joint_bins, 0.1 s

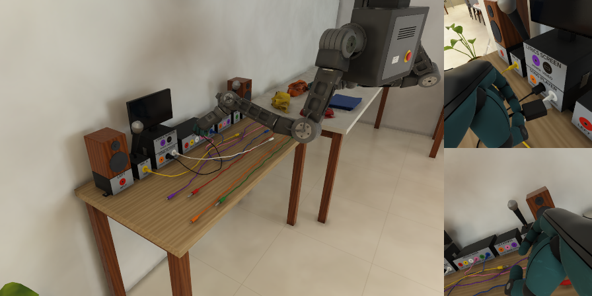R joints -33 46 -12 134 67 -14 27, 345 -98 248, 8 89 -44, 99 -2 15, 9, tips 18 30 106, 18 64 108, 7 43 75, -10 40 66. L joints -4 17 19 102 -15 -73 84, 480 558 145, 41 3 -91, -1 -100 -4, 0, tips 18 -37 107, 19 -53 109, 7 -45 63, -10 -43 56. Torso joints 491. Base. Camera -558 1273 726, 69 -56 -46, -64 -77 -1

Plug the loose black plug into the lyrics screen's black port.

128 128 129 128 127 127 128 24 128 128 128 128 128 128 128 128 128 128 128 128 136 130 131 120 121 121 135 2 128 128 128 128 128 128 128 128 128 128 128 128 127 128 128 128
